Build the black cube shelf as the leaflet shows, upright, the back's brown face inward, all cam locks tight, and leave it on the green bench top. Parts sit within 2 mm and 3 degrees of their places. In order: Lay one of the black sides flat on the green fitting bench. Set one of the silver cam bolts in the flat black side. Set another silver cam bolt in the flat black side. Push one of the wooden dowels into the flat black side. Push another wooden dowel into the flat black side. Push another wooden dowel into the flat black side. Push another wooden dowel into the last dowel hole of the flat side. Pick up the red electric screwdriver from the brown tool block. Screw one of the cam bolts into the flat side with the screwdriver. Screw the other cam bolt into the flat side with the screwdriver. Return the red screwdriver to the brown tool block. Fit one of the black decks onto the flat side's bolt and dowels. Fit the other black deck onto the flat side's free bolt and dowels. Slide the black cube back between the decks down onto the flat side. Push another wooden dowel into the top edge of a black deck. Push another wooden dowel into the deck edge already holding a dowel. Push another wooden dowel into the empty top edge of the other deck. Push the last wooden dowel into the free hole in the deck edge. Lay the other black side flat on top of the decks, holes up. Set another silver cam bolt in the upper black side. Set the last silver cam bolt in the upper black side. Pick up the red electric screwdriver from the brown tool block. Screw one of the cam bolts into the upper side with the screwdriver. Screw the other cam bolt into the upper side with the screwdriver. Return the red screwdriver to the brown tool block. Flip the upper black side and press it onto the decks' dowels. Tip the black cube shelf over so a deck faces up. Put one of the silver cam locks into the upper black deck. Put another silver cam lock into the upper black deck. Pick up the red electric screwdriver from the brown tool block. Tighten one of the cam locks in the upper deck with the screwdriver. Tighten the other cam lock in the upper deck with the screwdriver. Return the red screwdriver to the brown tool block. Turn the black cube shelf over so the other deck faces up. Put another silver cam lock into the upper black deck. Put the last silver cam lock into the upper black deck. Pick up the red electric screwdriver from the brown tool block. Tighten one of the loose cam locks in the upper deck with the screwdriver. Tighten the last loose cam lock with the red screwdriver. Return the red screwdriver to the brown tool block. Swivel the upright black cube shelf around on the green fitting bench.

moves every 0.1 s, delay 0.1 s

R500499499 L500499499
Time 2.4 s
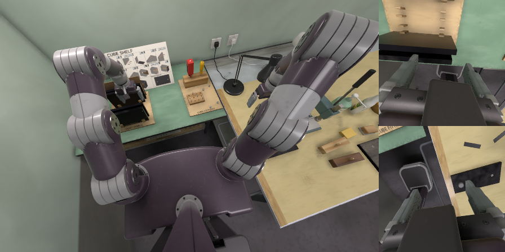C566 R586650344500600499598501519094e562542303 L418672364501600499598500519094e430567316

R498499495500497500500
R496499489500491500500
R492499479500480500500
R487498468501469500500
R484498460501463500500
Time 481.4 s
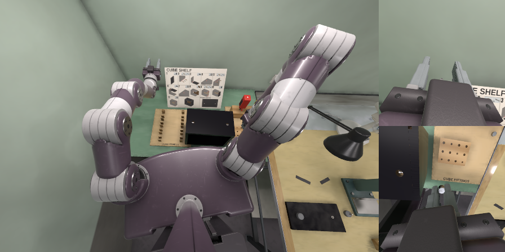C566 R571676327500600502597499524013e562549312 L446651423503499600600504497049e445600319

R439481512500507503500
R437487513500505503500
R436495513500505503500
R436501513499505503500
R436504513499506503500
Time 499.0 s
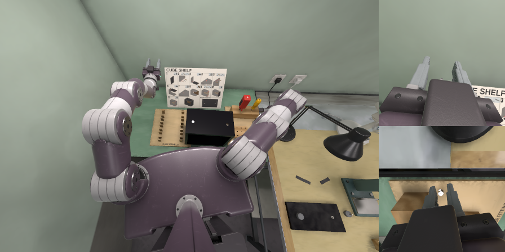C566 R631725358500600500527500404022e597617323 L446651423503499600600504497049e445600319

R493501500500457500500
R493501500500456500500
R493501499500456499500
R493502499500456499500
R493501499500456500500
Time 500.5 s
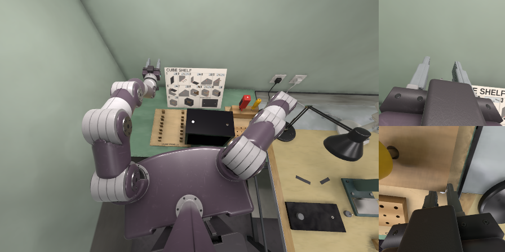C566 R623734359499600500596501529022e593623325 L446651423503499600600504497049e445600319

R499498498501501500478
hold
R499499499500500500500
hold
R501498500
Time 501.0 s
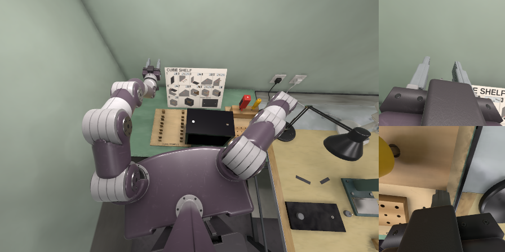C566 R623734359499600500596501529000e594623325 L446651423503499600600504497049e445600319

R500491499
R498481498
R492467494500501500500
R483457487500503500500
R476450482500506500500
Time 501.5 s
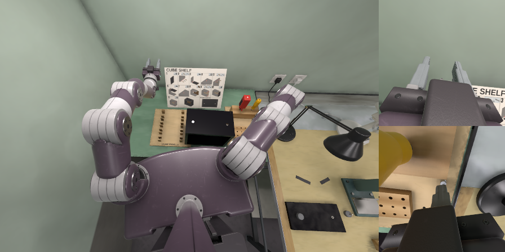C566 R620722357500600501596500527000e594607326 L446651423503499600600504497049e445600319

R470447479500510501500
R467446477500514502500
R466446477500516503500
R463448477500518503500
R459451479499519503500
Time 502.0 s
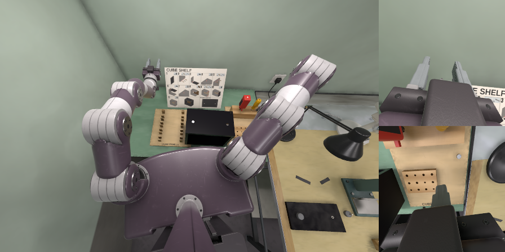C566 R604695346499600503600501502000e586573322 L446651423503499600600504497049e445600319

R453457482499518503500
R447464486499515503500
R441473490499512503500
R437481493499510503500
R437489496498506502500
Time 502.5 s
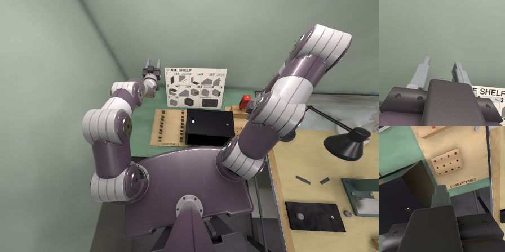C566 R577678339497600502597504476000e568554318 L446651423503499600600504497049e445600319

R442494499498503502500
R455497500
R471498500500499502500
R486499500500499502500
R495499499
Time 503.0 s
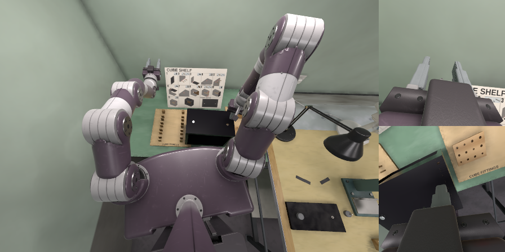C566 R557677339495600501597505475000e555552320 L446651423503499600600504497049e446600319

hold
hold
R499491500500503500524
R499480499500506500500
R499464498499512500500
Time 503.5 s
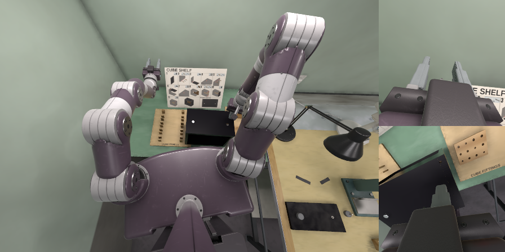C566 R557673339495600501595505470024e554549318 L446651423503499600600504497049e445600319

R500450498499517500500
R501441497499521500500
R503438492499523500500
R510447479498528500500
R518461466498532500500
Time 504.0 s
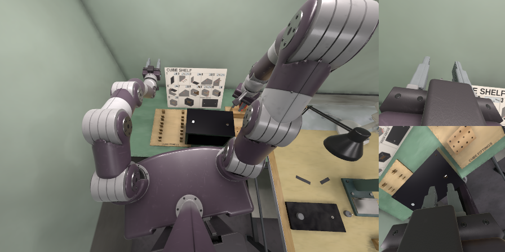C566 R559645335496600502577504436024e549532293 L446651423503499600600504497049e446600319

R523478461498534500500
R527492463498534500500e499497475
R538499474498537500500e508502491
R550500488498541500500e517504505
R556500507498538500500e527508519
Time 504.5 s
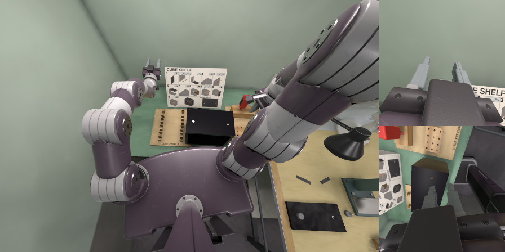C566 R577638322496600502521503402024e551530282 L446650423503499600600504497049e446599320

R557500524498533499500
R557500532498530499500
R556502534499529499500
R555507533500528499500
R553515532500527498500
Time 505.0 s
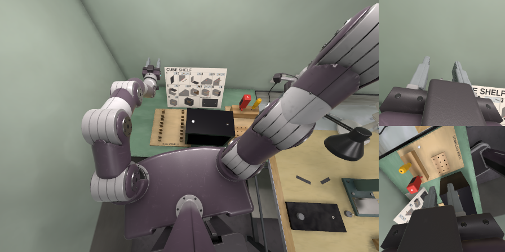C566 R606639337496600501466500406024e569539297 L446650423503499600600504497049e445599319

R546529528500526498500
R537543524500525499500
R524554516500524499500
R514561508500523498500
R506564503500523498500
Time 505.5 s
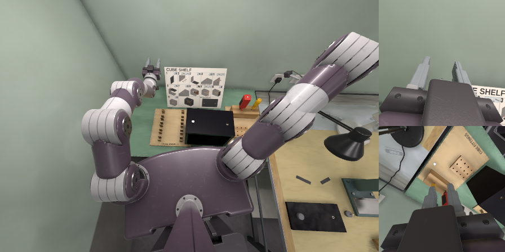C566 R622663348497600500428498430024e586559311 L446650423503499600600504497049e445599319

R501565500501523498500
R499566499501522499500
R499566499501522499500
R499566500500523499500
R499565499500523498500
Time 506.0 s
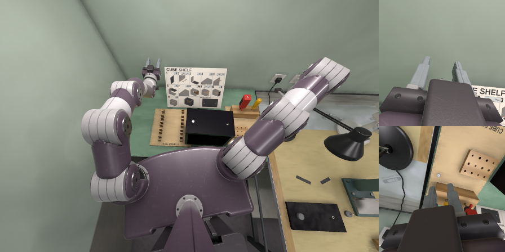C566 R623697349498600500406498465024e595583320 L446650423503499600600504497049e445599319

R498563499500521498500
R498557499501519499500
R499541499501514499500
R499526498501509499500
R499512499501505499500
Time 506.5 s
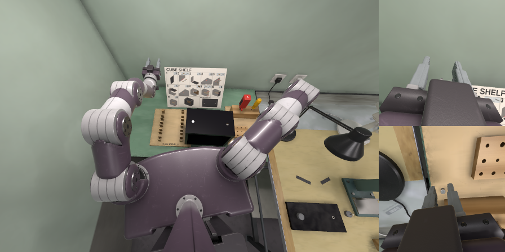C566 R623722349499600500400499494024e597605322 L446650423503499600600504497049e445599319

R499504499
hold
hold
R499501503500504499500
R499503509500509499500
